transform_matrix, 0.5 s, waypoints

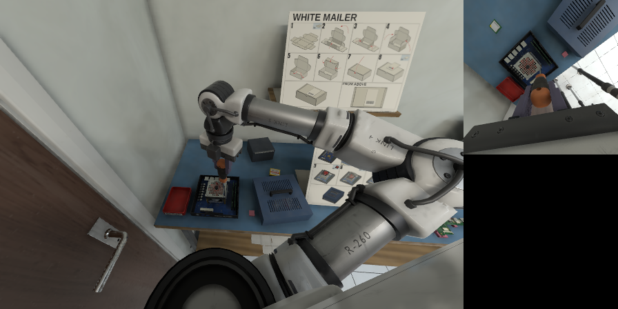R 563 -86 244, 0 -1 -100, -73 -68 1, 31. Base. Head -16 45. Camera 248 -23 621, 68 -20 -71, -28 -96 0
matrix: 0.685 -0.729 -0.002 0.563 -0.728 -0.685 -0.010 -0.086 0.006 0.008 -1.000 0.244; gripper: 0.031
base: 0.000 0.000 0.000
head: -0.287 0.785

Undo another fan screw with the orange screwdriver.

matrix: 0.754 -0.657 -0.006 0.564 -0.657 -0.753 -0.009 -0.087 0.001 0.011 -1.000 0.237; gripper: 0.021
head: -0.285 0.785
